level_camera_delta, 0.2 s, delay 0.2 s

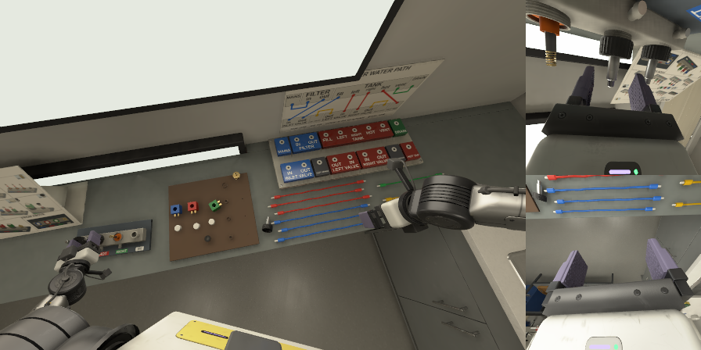R 307 504 93, -4 100 8, 94 1 33, 94. L -623 732 38, -40 50 77, -89 -1 -45, 56. Base. Head 12 69. Camera 836, 0 93 36, 100 0 0

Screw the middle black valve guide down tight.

R499500500 L498504502474485485500 B500500500
